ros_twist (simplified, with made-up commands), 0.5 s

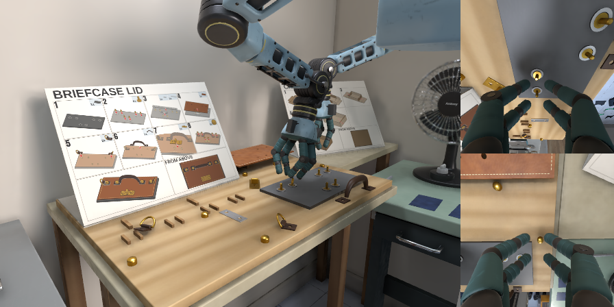R 394 -172 94, 0 0 -100, 0 -100 0, 20, tips 19 -18 131, 19 18 131, -19 18 131, -19 -18 131. L 326 51 69, 1 32 -95, -100 0 -1, 20, tips 18 18 131, 19 -18 131, -19 -18 131, -19 18 131. Base. Camera -135 660 314, 72 -64 -26, -67 -74 -1

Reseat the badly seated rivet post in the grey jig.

right_twist: {linear: {x: 0.000, y: 0.001, z: 0.000}, angular: {x: 0.00, y: 0.00, z: 0.00}}
right_gripper: {position: 0.020}
right_thumb: {thumb_x: 0.000, thumb_y: 0.000, thumb_z: 0.000}
right_index: {index_x: 0.000, index_y: 0.000, index_z: 0.000}
right_middle: {middle_x: 0.000, middle_y: 0.000, middle_z: 0.000}
right_ring: {ring_x: 0.000, ring_y: 0.000, ring_z: 0.000}
left_twist: {linear: {x: 0.004, y: 0.000, z: -0.017}, angular: {x: 0.21, y: 0.12, z: 0.01}}
left_gripper: {position: 0.011}
left_thumb: {thumb_x: 0.000, thumb_y: -0.010, thumb_z: 0.000}
left_index: {index_x: 0.000, index_y: 0.013, index_z: -0.001}
left_middle: {middle_x: 0.000, middle_y: 0.010, middle_z: 0.000}
left_ring: {ring_x: 0.000, ring_y: -0.009, ring_z: 0.000}
cmd_vel: {linear: {x: 0.000, y: 0.000}, angular: {z: 0.000}}
